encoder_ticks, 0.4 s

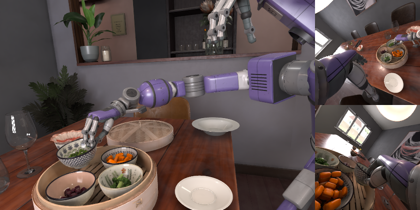R joints -63 134 95 50 136 -28 -55, 781 -303 881, 47 24 -85, 76 39 53, 0, tips 14 42 123, 23 55 125, 5 55 125, -10 40 62. L joints 159 14 -70 88 -95 109 -108, 485 -22 1169, 0 0 -100, -100 0 0, 96, tips 15 12 123, 21 -106 124, 4 -106 125, -13 -107 122. Torso joints 278. Camera 828 317 1126, -40 -89 -22, -91 42 -5
1335,3577,3134,2618,3593,1732,1422,0,14,42,123,23,55,125,5,55,125,-10,40,62,3852,2211,1256,3044,967,3290,815,96,15,12,123,21,-106,124,4,-106,125,-13,-107,122,278

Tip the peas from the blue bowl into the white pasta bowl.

1387,3561,3110,2645,3572,1726,1472,0,21,78,102,19,33,114,4,34,113,-10,41,57,3852,2211,1256,3044,967,3290,816,96,15,12,123,21,-106,124,4,-106,125,-13,-107,122,278
